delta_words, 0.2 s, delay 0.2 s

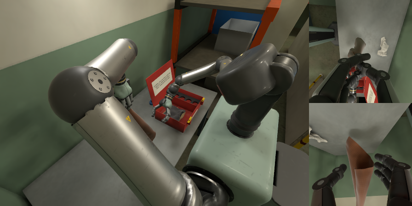R 23 769 667, -46 57 -68, 83 0 -56, 69, tips 0 -44 145, 23 43 146, 0 42 147, -23 43 146. L -149 485 489, 0 100 -1, -82 0 58, 0, tips 0 0 141, 23 13 139, 0 -13 149, -23 13 140. Base. Camera 1016, -1 69 73, 100 1 0

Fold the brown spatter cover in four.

R left 4 down 1 away 1 tipaway 0 open 1t500500500i500500500m500501500r500500500 L left 6 down 2 away 1 tipaway 0t500484489i500500500m500523490r500500500 B497499493
